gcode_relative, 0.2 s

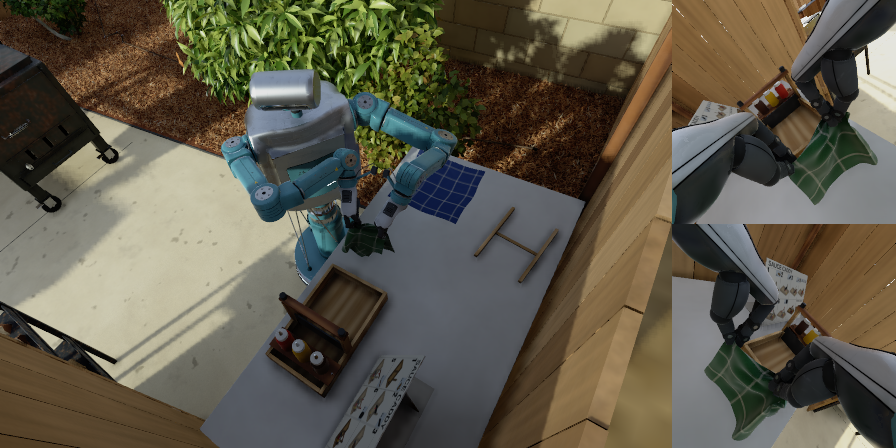R 420 62 222, 7 10 -99, 83 -56 0, 0, tips 14 44 123, 24 44 124, 4 55 124. L 491 131 223, -10 -7 -99, -55 83 0, 0, tips 12 -42 123, 22 -49 125, 4 -52 124. Base. Camera 1199 -107 1330, -58 7 -81, 32 94 -15

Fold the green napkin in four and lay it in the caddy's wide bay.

T2 G91 G1 X0.0 Y-0.5 Z0.2
M100 (base) 0.5 -0.2 -0.1
